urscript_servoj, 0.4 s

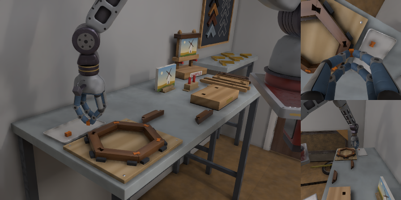R joints -9 56 90 -9 35 21, 798 76 894, 0 -9 -100, 100 -8 1, 3, tips 18 -7 147, 18 11 147, -18 5 146, -18 -6 146. Torso joints 553. Base. Camera 527 835 1252, 11 -93 -35, -99 -13 5
servoj([-0.1607, 0.9847, 1.5720, -0.1565, 0.6072, 0.3706])
rq_move(250)
set_thumb([0.018, -0.007, 0.147])
set_index([0.018, 0.011, 0.147])
set_middle([-0.018, 0.005, 0.146])
set_ring([-0.018, -0.006, 0.146])
set_torso([0.553])
set_base([0.000, 0.000, 0.0000])

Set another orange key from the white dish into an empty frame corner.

servoj([-0.1891, 0.9810, 1.6240, -0.1576, 0.5532, 0.3213])
rq_move(255)
set_thumb([0.018, 0.002, 0.143])
set_index([0.018, -0.003, 0.141])
set_middle([-0.018, -0.006, 0.141])
set_ring([-0.018, 0.005, 0.140])
set_base([0.000, 0.000, -0.0001])
